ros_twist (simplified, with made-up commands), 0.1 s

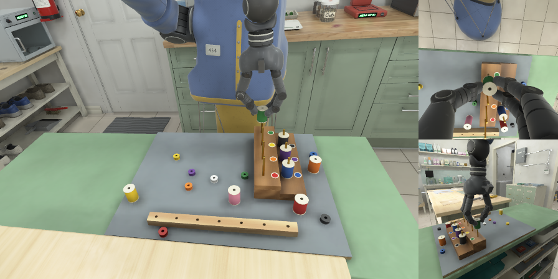R 474 193 150, 3 5 -100, -17 98 5, 16, tips 0 -20 176, 15 19 178, -15 18 178. Camera 1080 272 509, -73 -30 -61, -32 94 -9

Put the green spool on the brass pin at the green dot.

twist: {linear: {x: 0.000, y: 0.001, z: -0.113}, angular: {x: 0.00, y: 0.00, z: 0.00}}
gripper: {position: 0.001}
thumb: {thumb_x: 0.000, thumb_y: 0.000, thumb_z: 0.000}
index: {index_x: 0.000, index_y: 0.000, index_z: 0.000}
middle: {middle_x: 0.000, middle_y: 0.000, middle_z: 0.000}
